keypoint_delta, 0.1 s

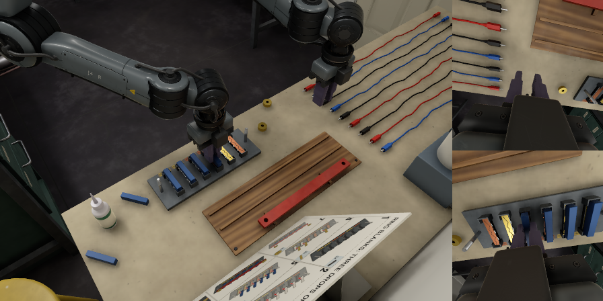R -35 664 492, 0 100 0, -80 0 -60, 11. L 248 605 630, 0 100 0, -80 0 -60, 22. Base. Camera 710, 0 80 60, 100 0 0

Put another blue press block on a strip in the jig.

R500504500491501494508501507 L500500500 B500500500
